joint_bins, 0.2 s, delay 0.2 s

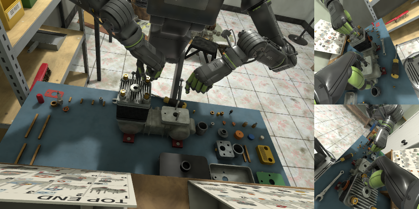R joints 94 52 -101 113 112 -51 -40, 395 -110 227, 1 -1 -100, -2 100 -1, 0, tips 14 36 124, 17 58 126, 7 44 66, -10 41 58, -21 41 53. L joints 40 40 -46 124 67 -77 -8, 370 73 182, -1 0 -100, -31 95 0, 39, tips 15 -10 124, 15 -84 125, 7 -43 74, -10 -40 66, -21 -39 60. Torso joints 453. Base. Camera 891 -154 662, -66 13 -74, -1 98 18

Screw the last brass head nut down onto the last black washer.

130 131 125 148 64 125 227 0 128 128 128 128 128 128 128 128 128 128 129 127 128 128 128 128 128 128 128 128 128 128 104 128 128 128 128 128 128 128 128 128 128 128 128 128 128 128 128 128 128 128
